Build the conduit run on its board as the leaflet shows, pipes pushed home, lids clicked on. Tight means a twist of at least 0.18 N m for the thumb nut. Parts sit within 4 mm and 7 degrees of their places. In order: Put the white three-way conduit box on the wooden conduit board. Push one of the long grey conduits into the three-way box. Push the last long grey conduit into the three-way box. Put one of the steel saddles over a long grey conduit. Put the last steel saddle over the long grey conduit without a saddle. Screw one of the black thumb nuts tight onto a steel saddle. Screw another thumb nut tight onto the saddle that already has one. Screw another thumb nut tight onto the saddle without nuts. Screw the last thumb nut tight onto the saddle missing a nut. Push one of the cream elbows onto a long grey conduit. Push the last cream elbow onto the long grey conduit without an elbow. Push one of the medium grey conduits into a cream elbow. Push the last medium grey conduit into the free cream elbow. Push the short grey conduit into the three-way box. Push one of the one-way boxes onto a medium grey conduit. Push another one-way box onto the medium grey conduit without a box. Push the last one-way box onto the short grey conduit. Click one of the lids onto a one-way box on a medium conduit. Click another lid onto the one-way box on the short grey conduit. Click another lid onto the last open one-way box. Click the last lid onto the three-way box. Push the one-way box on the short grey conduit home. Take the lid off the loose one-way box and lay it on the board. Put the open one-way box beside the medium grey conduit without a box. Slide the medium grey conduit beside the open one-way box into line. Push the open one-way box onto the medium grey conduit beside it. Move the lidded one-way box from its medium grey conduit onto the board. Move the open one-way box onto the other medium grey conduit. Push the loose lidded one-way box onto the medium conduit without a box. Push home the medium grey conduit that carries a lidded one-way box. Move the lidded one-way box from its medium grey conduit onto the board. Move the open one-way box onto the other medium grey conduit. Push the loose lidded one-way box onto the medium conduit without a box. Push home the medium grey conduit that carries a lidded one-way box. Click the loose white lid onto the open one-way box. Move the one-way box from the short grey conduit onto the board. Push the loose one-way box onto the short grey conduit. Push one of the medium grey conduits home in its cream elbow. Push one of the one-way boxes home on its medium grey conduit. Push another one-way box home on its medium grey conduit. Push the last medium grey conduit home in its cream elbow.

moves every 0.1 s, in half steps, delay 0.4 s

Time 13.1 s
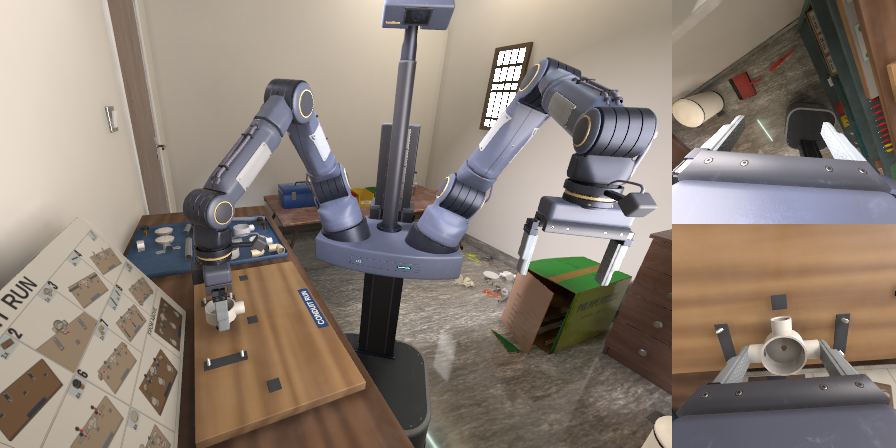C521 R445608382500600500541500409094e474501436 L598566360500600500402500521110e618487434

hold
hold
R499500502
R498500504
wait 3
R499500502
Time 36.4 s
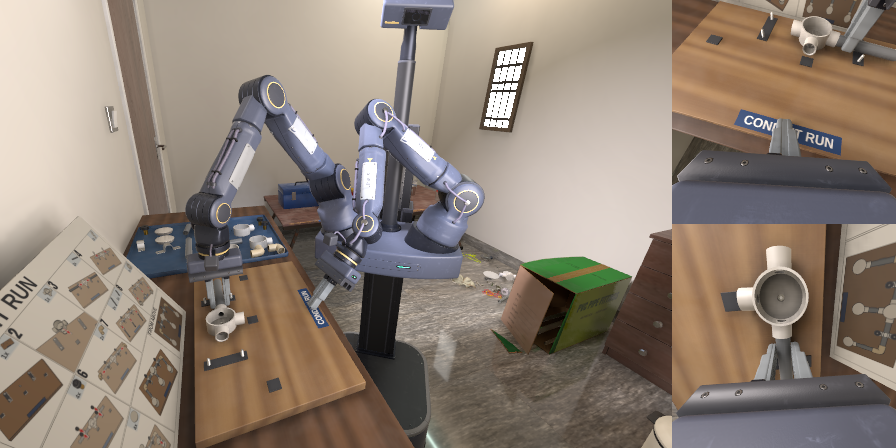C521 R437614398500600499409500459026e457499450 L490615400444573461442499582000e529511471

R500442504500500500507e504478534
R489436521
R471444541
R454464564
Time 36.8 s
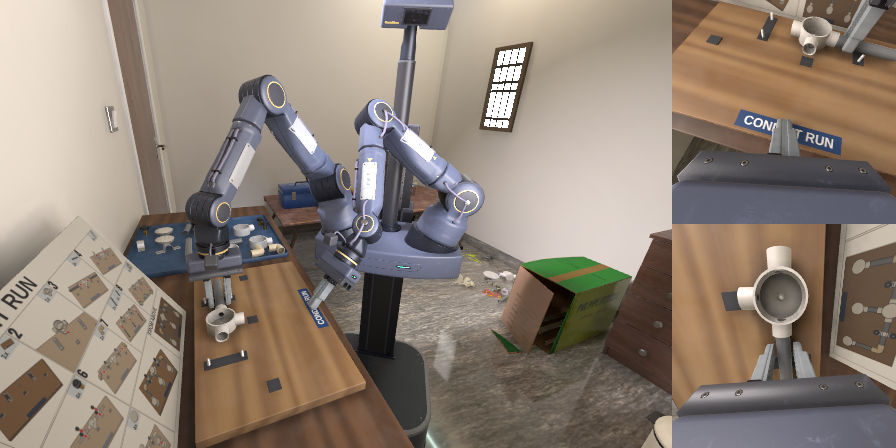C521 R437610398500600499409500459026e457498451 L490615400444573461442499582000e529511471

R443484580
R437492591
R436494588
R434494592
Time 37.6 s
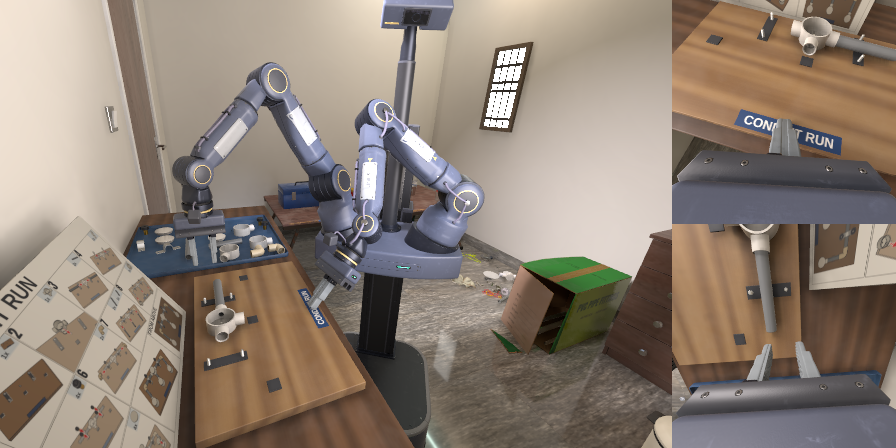C521 R415599429500600499409500459033e456490473 L490615400444573461442499582000e529511471

R436494588
R435494590
R437496586
R443500580502500501500
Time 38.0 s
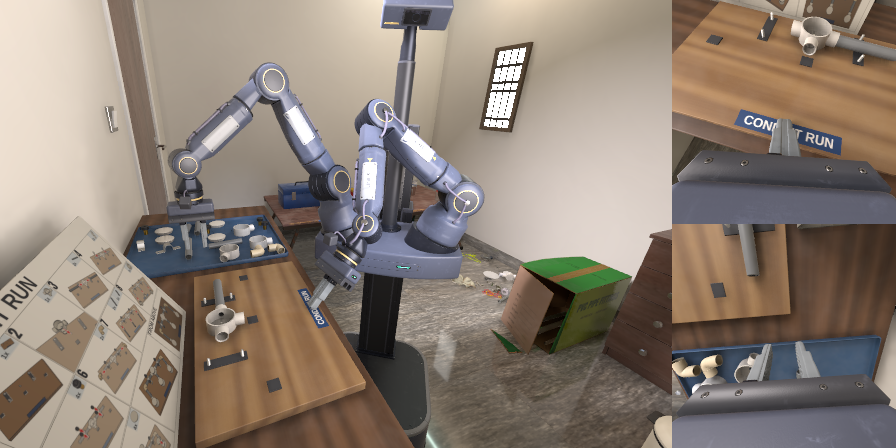C521 R403598446501600499409500459033e454490480 L490615400444573461442499582000e529511471

R451508569
R468530546
R485552524e466526500
R496546507
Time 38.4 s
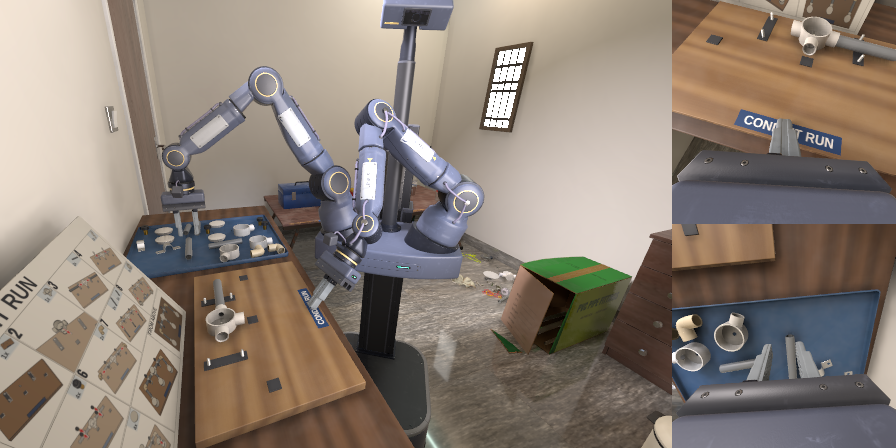C521 R388598467500600500409500459033e450492483 L490615400444573461442499582000e529511471

R503530504
R503516499
R503508499
hold
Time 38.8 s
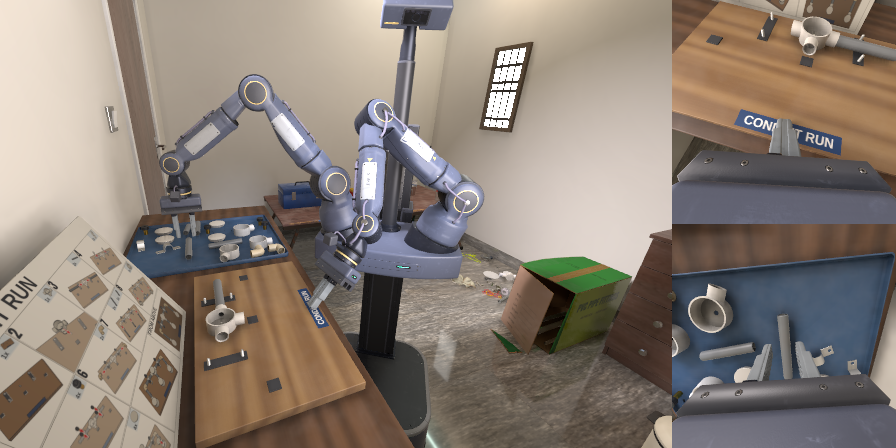C521 R385606472500600500409500459033e444497483 L490615400444573461442499582000e529511471

hold
R502498501
hold
hold
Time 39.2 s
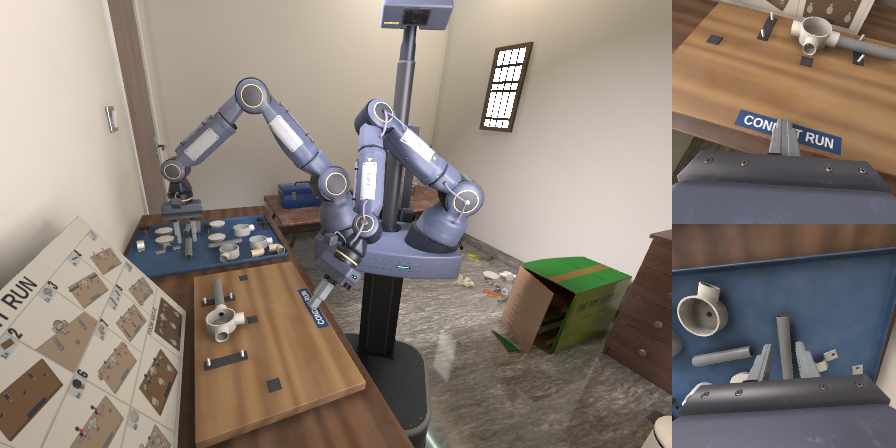C521 R385609472500600500409500459033e443498483 L490615400444573461442499582000e529511471

R501518498
R501538498
R500542500
R502532501
R502520501
R503512499
R503506499
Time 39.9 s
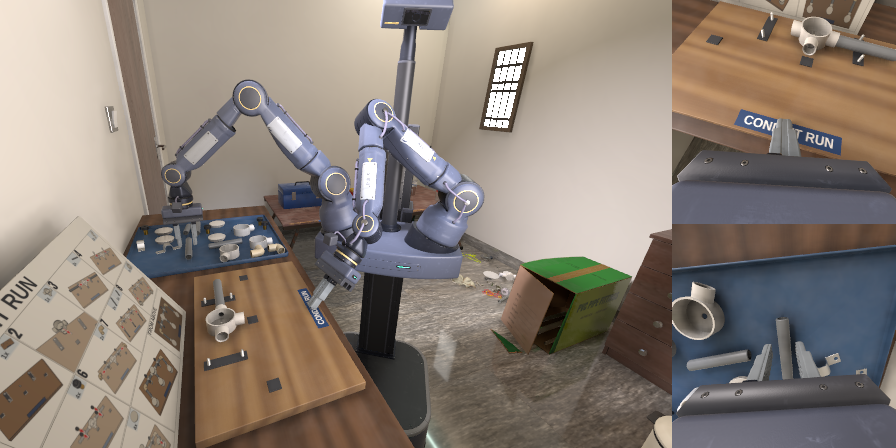C521 R385614471500600500409500459033e439501481 L490615400444573461442499582000e529511471

R502502501
R502500501
hold
R503498499500500500467
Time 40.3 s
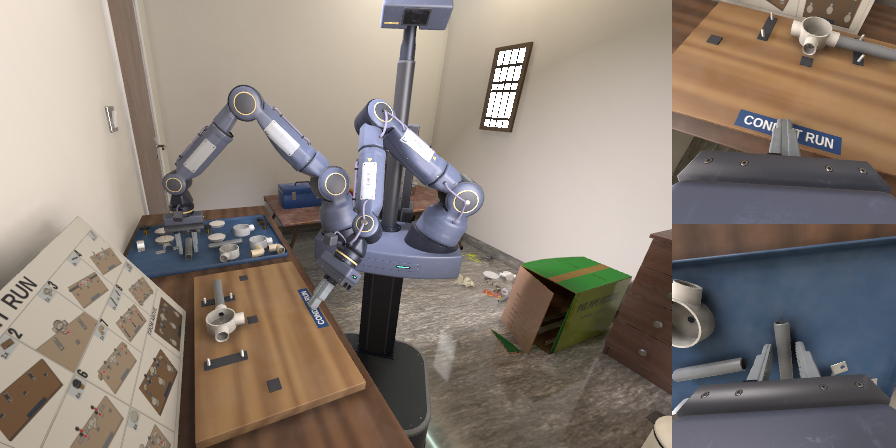C521 R385619471500600500409500459033e438503481 L490615400444573461442499582000e529511471

hold
hold
hold
hold
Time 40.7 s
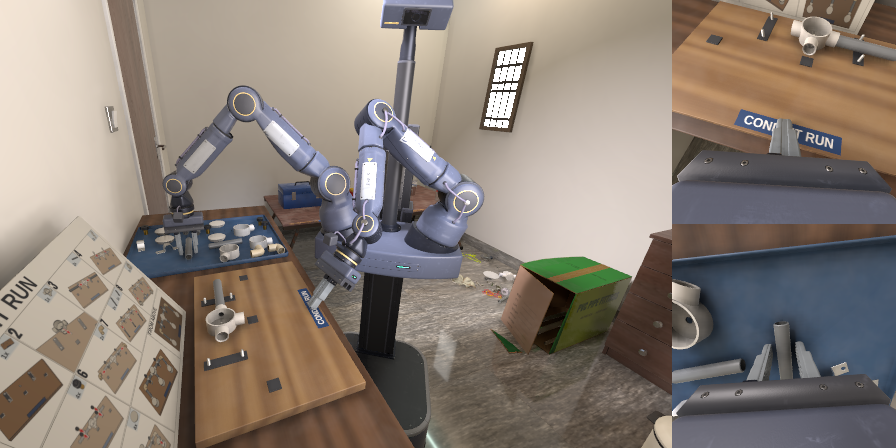C521 R385619471500600500409500459033e438503480 L490615400444573461442499582000e529511471

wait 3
R502468501
R502436501
R505416498500498500500
R509416491500492500500
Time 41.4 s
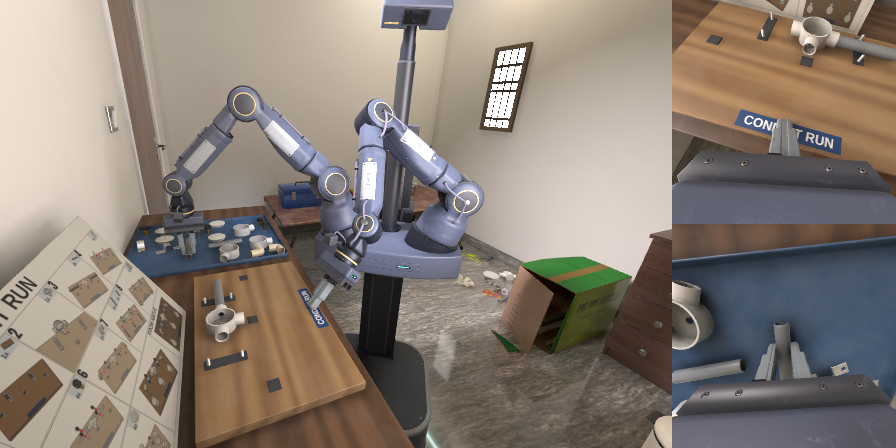C521 R385619471500600500409500459019e438503480 L490615400444573461442499582000e529511471

R526436473500474500500
R544464453500456500500
R559482437500442500500
R565486426500432500500
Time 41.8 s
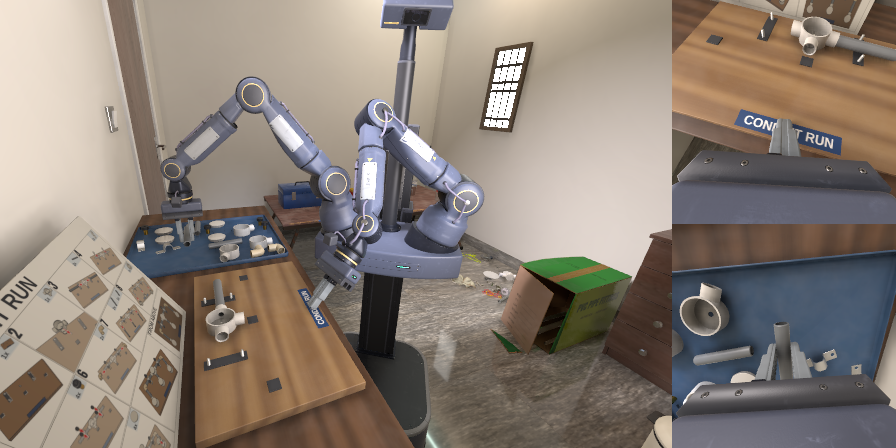C521 R386601470500600500411500455019e446495483 L490615400444573461442499582000e529511471

R567488423500428500500
R567488423500430500500
R568488421500430500500
R566490420500430500500
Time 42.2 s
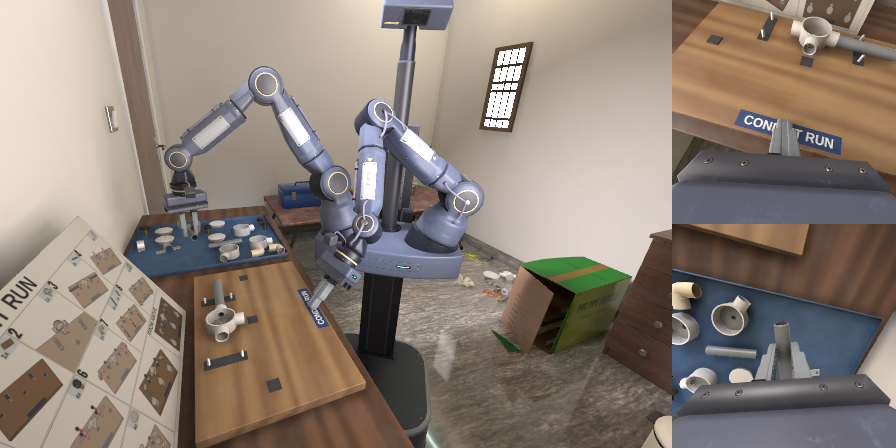C521 R398597455500600500440500420019e452490484 L490615400444573461442499582000e529511471

R564492419500430500500
R562492420500430500500
R564492416501430498500
R561494417500432500500e487512473
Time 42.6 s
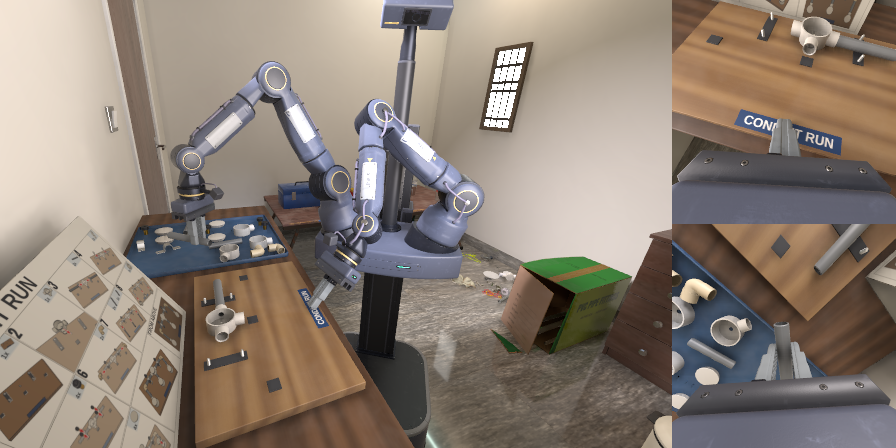C521 R412595438499600500490500401019e455488482 L490615400444573461442499582000e529511471

R558496418498430499500
R557494415498430499500
R556496414500432500500
R555498411500430500500
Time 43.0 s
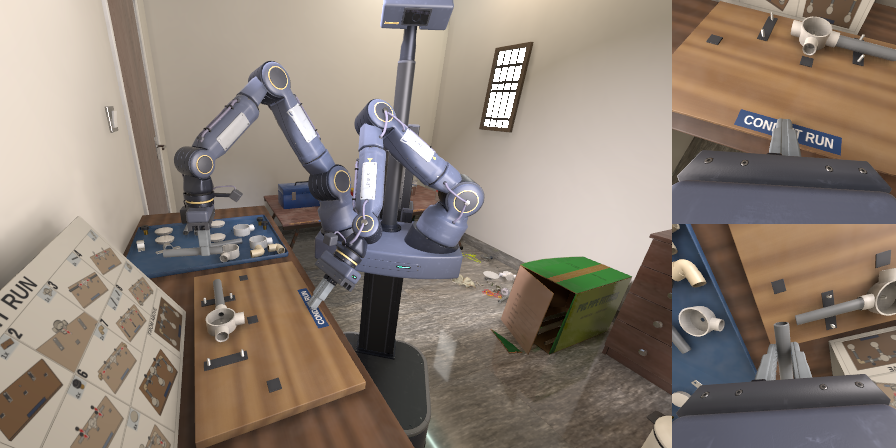C521 R423594421500600501536501407019e454490477 L490615400444573461442499582000e529511471

R553500410500428500500
R550500411500430500500
R549500410498432499500
R548502408497430501500
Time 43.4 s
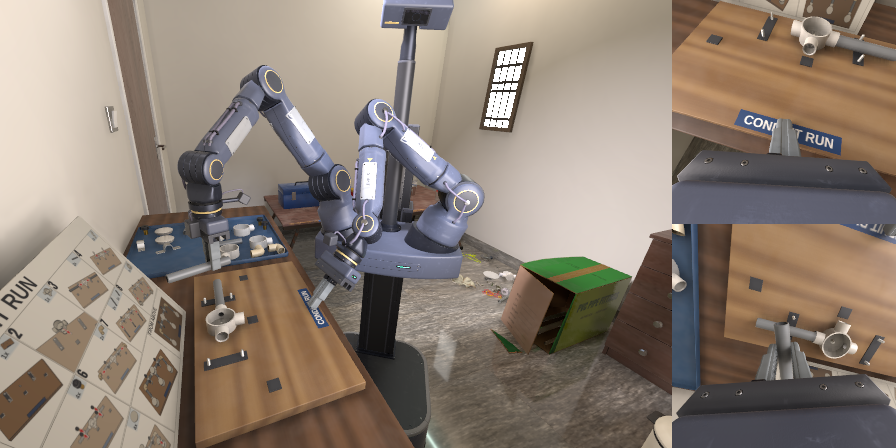C521 R436594399500600501583500444019e451495467 L491615400444573461442499582000e529511471

R546504407497430501500
R543506407500430500500
R534510416500438500500
R528518427497446501500
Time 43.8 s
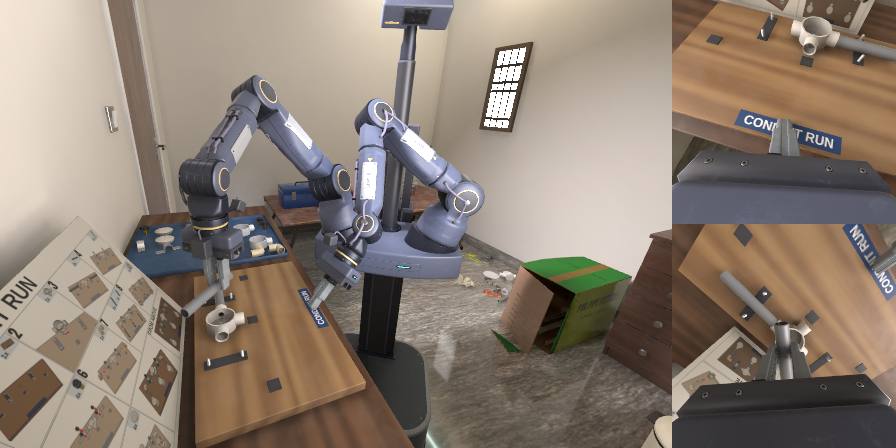C521 R445594382500600500599500487019e450503453 L491615400444573461442499582000e529510471

R519536453497466501500e502548458
R511554479499484502500e495542472
R503550495
R502532501500498500500
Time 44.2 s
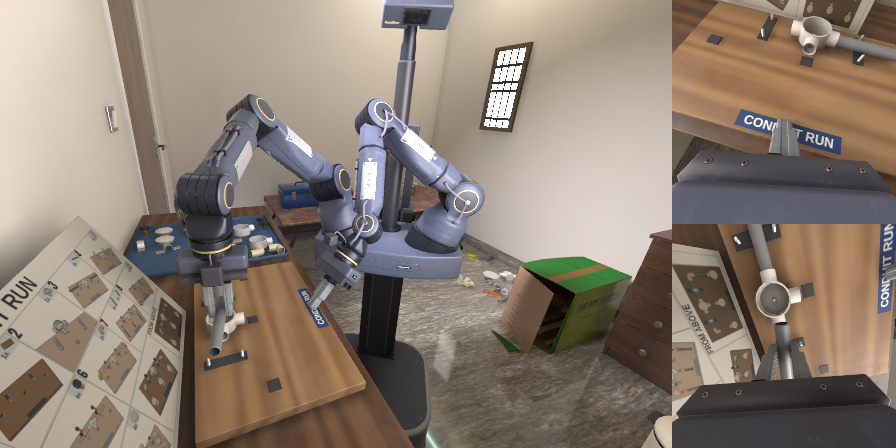C521 R452597363500600500594500533019e452514437 L491615400444573461442499582000e529510471

R501516503
R502508501
hold
R502500501
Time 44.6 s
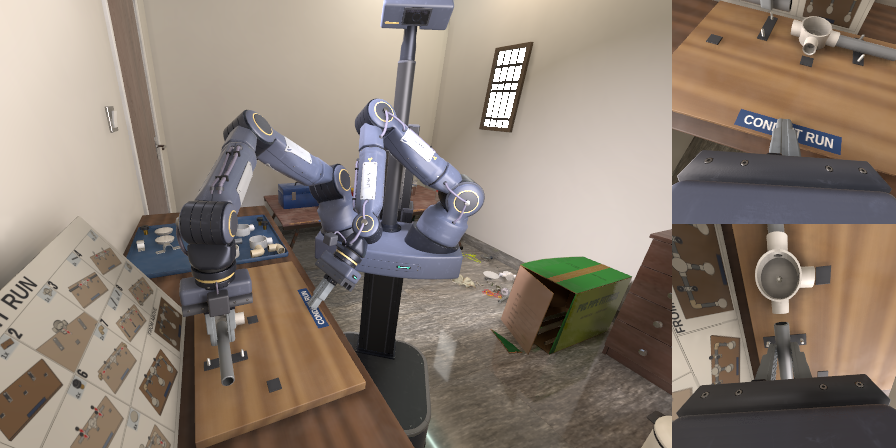C521 R453607360500600500591500541019e451521433 L491615400444573461442499582000e529510471

hold
hold
hold
R501518503
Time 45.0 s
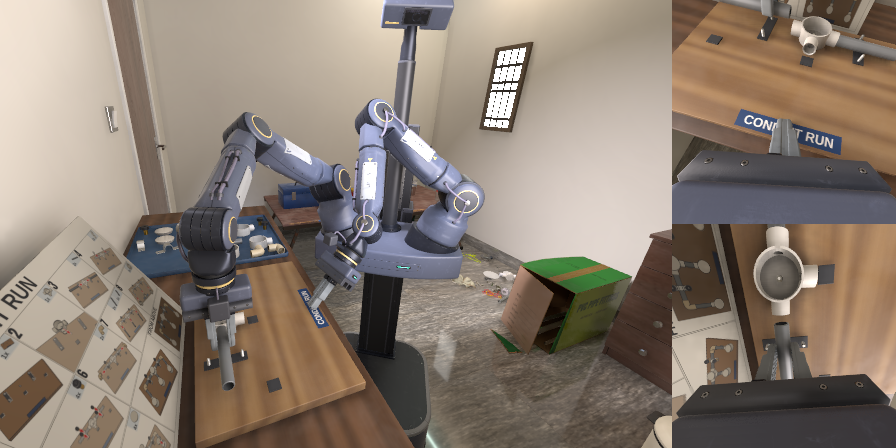C521 R453608360500600500591500541019e451521433 L491615400444573461442499582000e529510471

R500534504
R498530508
R497516514
R494506519
R491502520
R489502524
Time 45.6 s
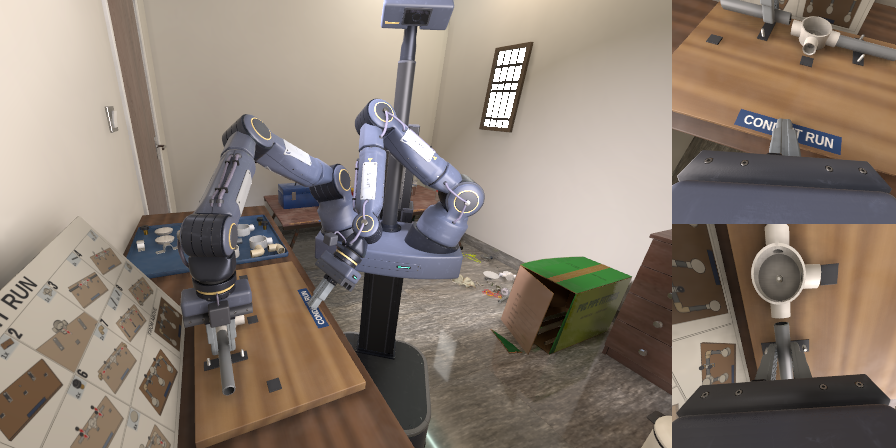C521 R452613361500600501591500540019e450523432 L491615400444573461442499582000e529510471

R486504529
R484504530
R485506528 L520534509
R488506523504502502500
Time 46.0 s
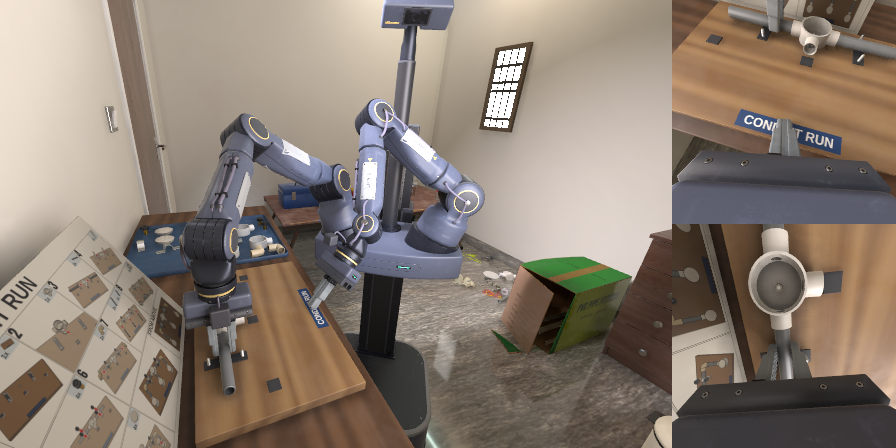C521 R451614363500600499591500540019e448521435 L491615400444573461442499582000e529510471

R488506523
hold
hold
R495504513
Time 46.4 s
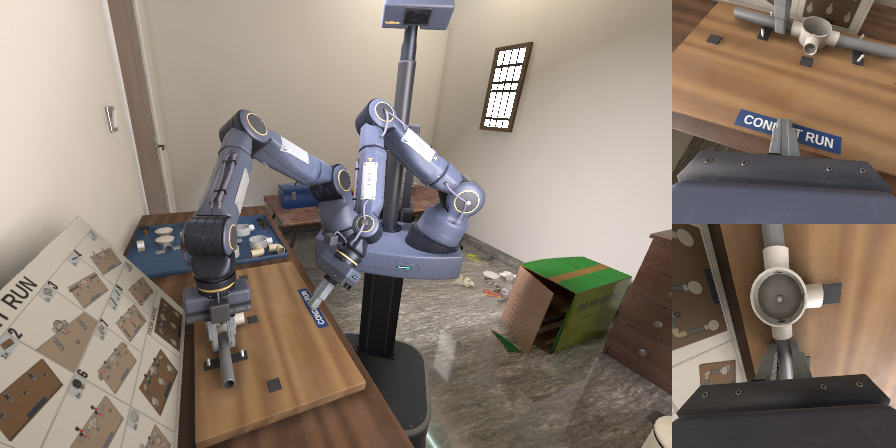C521 R450614366501600498591500541019e447520437 L491615400444573461442499582000e529510471

R500502504
R502500501
R504498497
R504498497
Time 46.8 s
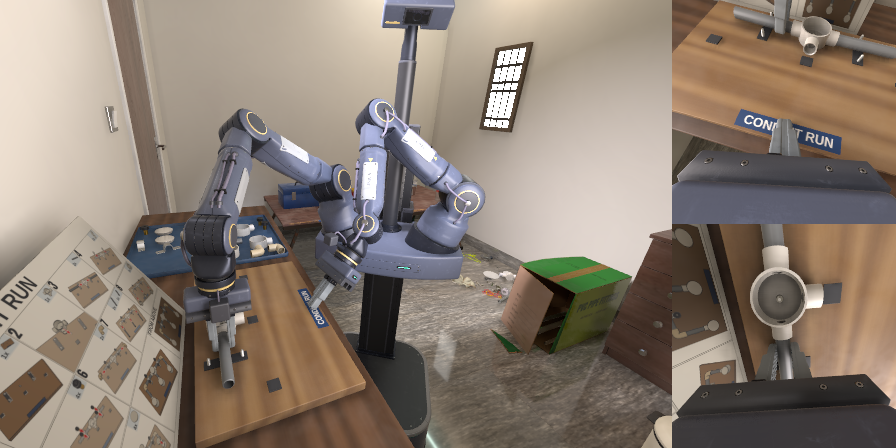C521 R450614366501600498592500540019e447520437 L491615400444573461442499582000e529510471

R506498497
hold
R505498498
hold
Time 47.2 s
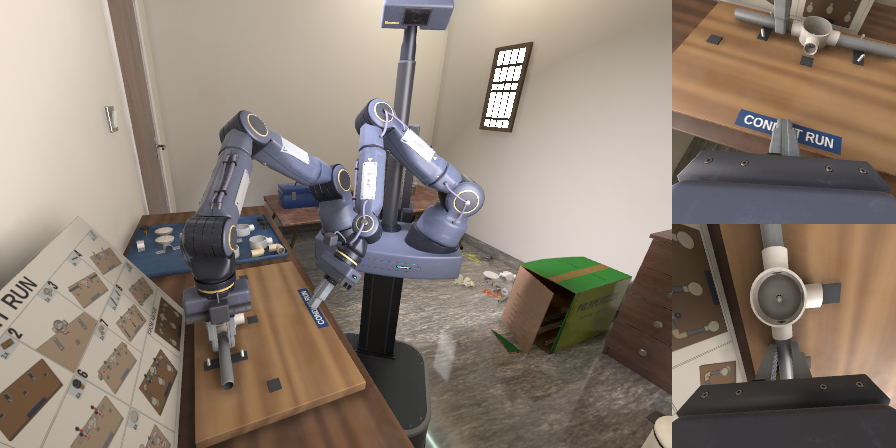C521 R450614366500600500592500540019e448521436 L491615400444573461442499582000e529510471

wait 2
R504498500
R502498501500500500510
R502498501500500500507
hold
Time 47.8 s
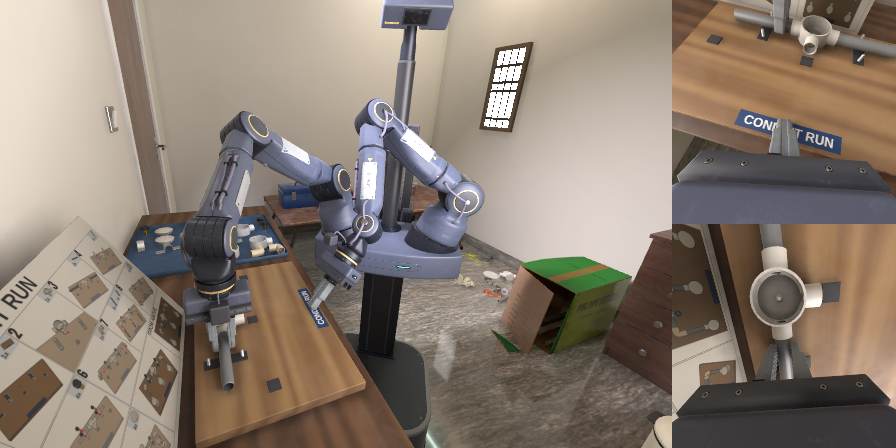C521 R450614366500600501592500540019e449521435 L491615400444573461442499582000e529510471

hold
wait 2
R502494501
R501468503
R499442506500500500512
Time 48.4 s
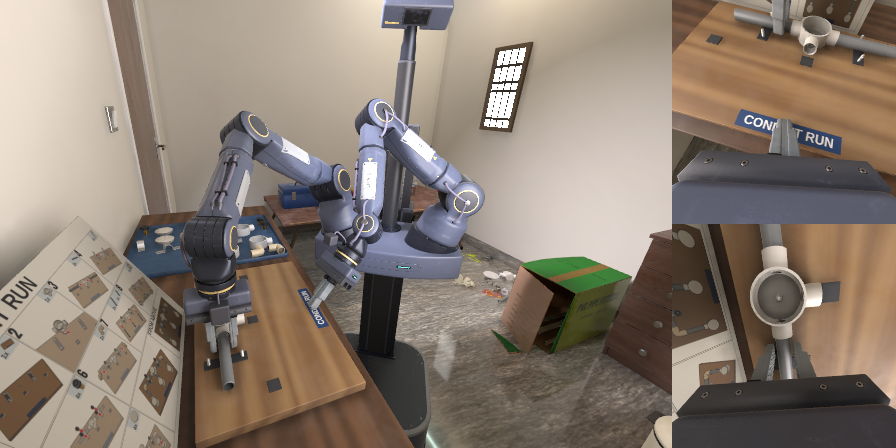C521 R451614366500600501592500540026e449521435 L491615400444573461442499582000e529510471

R489434521500498500500
R471446541500496500500
R450466564500494500500
R438486580500494500500
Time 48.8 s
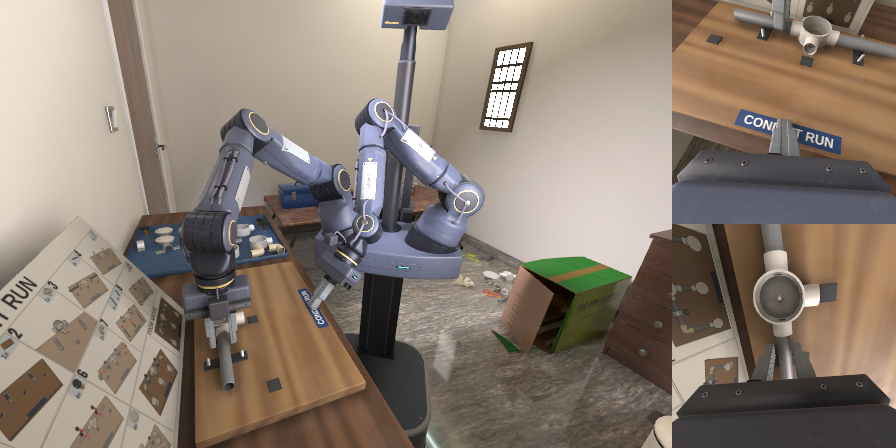C521 R450608366500600500592500540026e449518437 L491615400444573461442499582000e529510471

R433494586500492500500
R433496586500492500500
R431496590500492500500e477480572
R431496590500492500500e481482569
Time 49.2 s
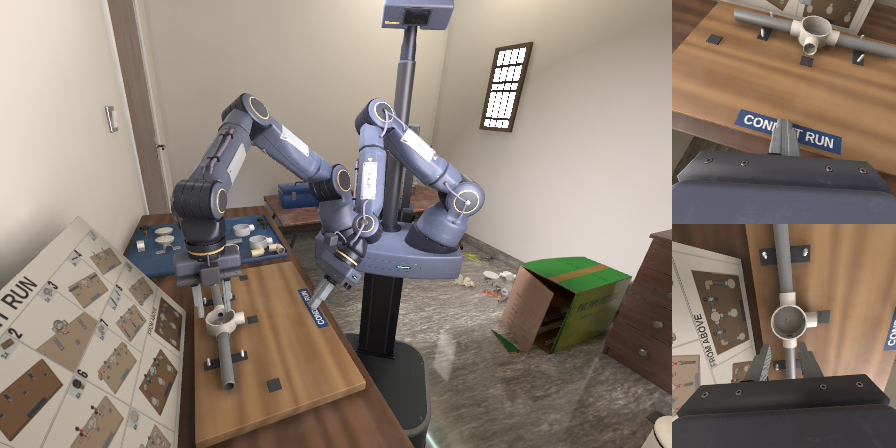C521 R440600379500600500590500543038e445509450 L491615400444573461442499582000e529510471

R432496588502492501500e488482564
R435494586502492501500
R433496589500492500500
R430496592500492500500
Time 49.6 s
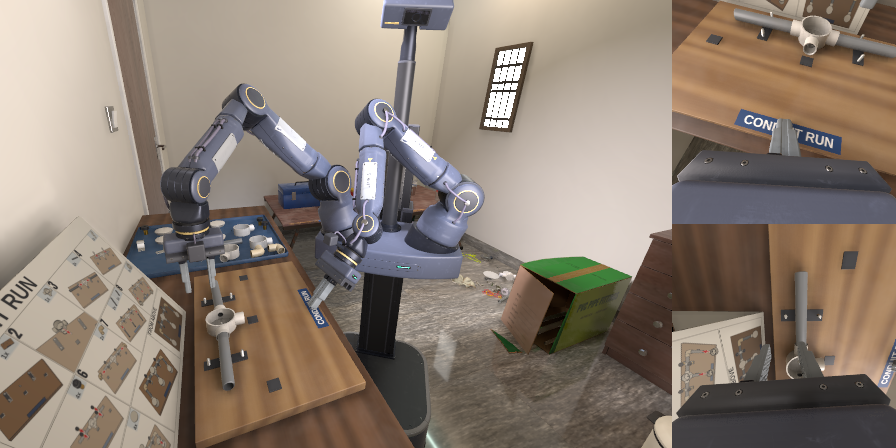C521 R424600401500600500587500549038e441504466 L491615400444573461442499582000e529510471

R431496590500492500500
R432494588500492500500
R433494586502492501500
R429496589502490501500
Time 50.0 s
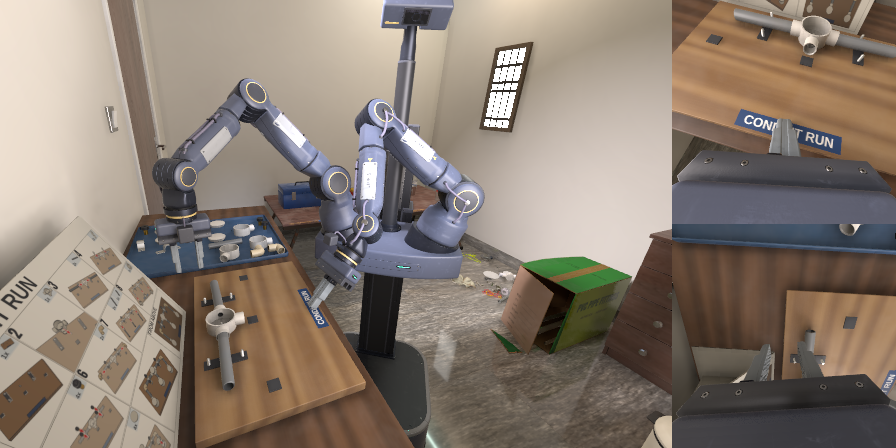C521 R411599418500600500584500554038e441500478 L491615400444573461442499582000e529510471

R432496588500490500500
R433496586500492500500
R432496588500492500500
R433496586500492500500
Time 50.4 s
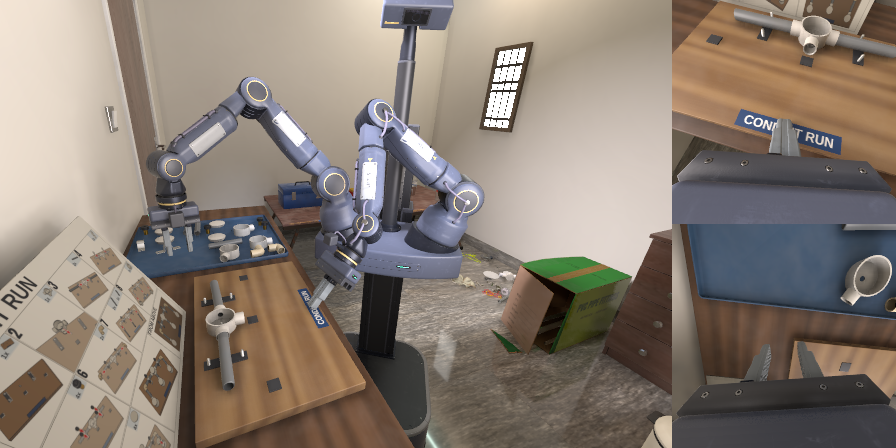C521 R396598437500600500580500560038e441499487 L491615400444573461442499582000e529510471

R434496587501492503500
R432496588501492503500e477526533
R438500580500492500500
R445508572500494500500
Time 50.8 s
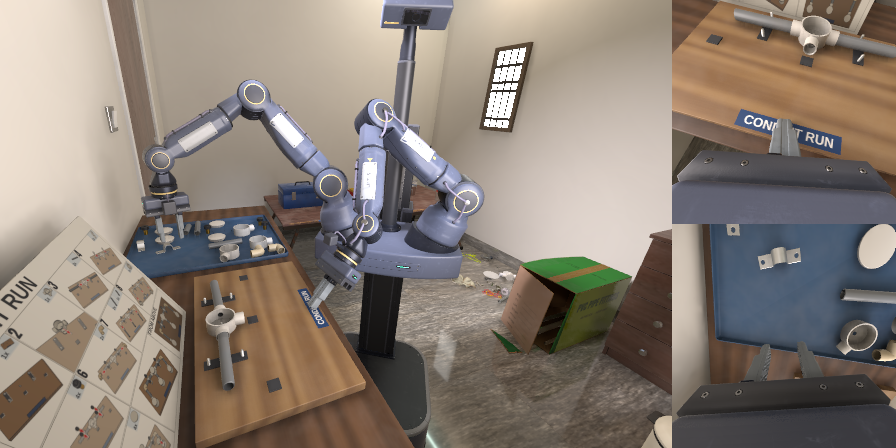C521 R381598456501600500576500564038e439501494 L491615400444573461442499582000e529510471

R464530549500496500500
R482550524
R495548509
R499532502
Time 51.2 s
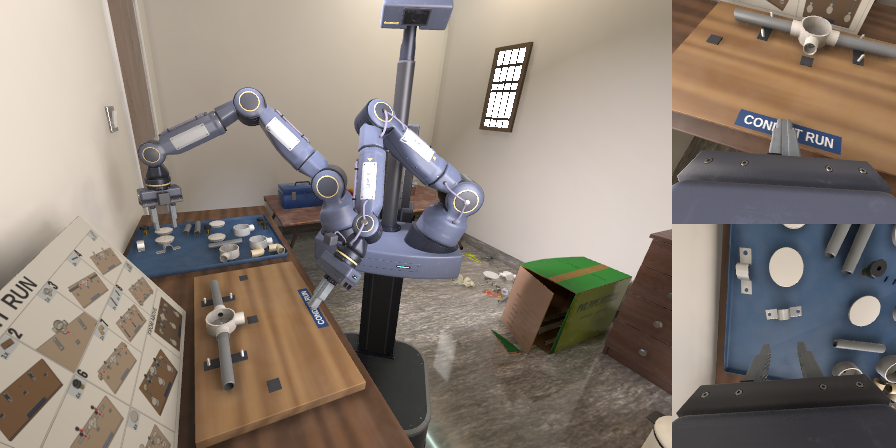C521 R367598474500600500573500569038e434507500 L491615400444573461442499582000e529511471

R503516499
R503508499
R503502499
hold
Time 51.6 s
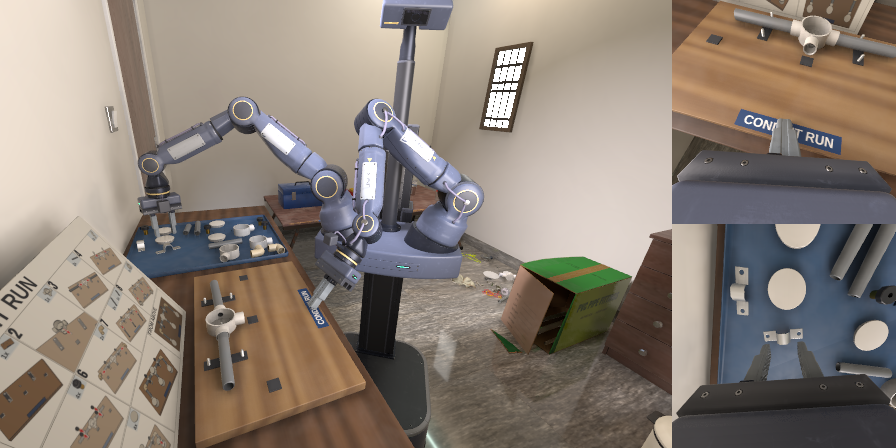C521 R365608478500600500572500569038e430512501 L491615400444573461442499582000e529510471

hold
hold
hold
hold
